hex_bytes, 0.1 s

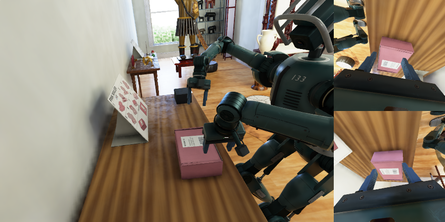R 115 427 867, -18 86 -48, 97 23 7, 70. L 133 420 500, -5 93 37, -100 -3 -7, 70. Base. Camera 1379, -4 47 88, 100 8 0

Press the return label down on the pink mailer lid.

done
